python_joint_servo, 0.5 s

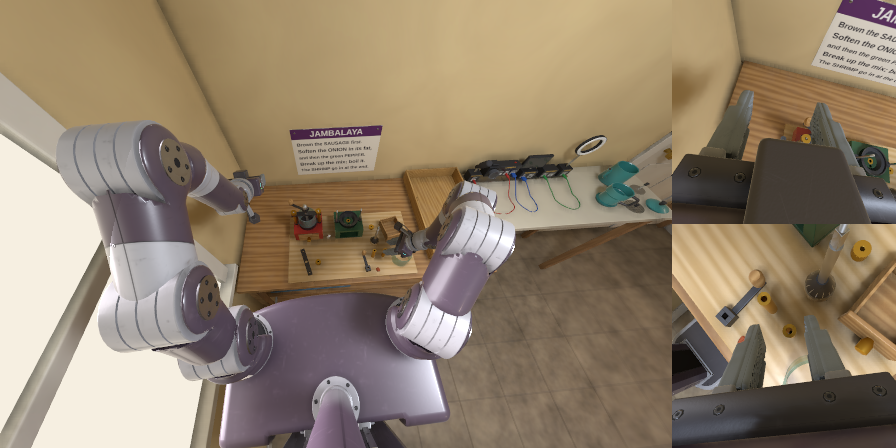R joints 34 52 52 70 79 34 9, 402 -272 973, 28 46 -84, 86 -51 1, 40. L joints 3 10 28 119 0 -32 0, 536 214 1297, 82 5 -57, 6 -100 0, 60. Torso joints 979. Base. Camera 11 -8 1840, 52 -5 -85, -10 -100 0
right.servo_j([0.592, 0.907, 0.914, 1.217, 1.373, 0.588, 0.162])
right.gripper.move(0.040)
left.servo_j([0.056, 0.181, 0.486, 2.075, -0.001, -0.565, 0.000])
left.gripper.move(0.060)
torso.move(0.979)
base.move(0.000, 0.000, 0.000)

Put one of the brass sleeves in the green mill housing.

right.servo_j([0.629, 0.968, 0.877, 1.189, 1.330, 0.586, 0.201])
left.servo_j([0.055, 0.182, 0.486, 2.075, 0.003, -0.565, -0.003])
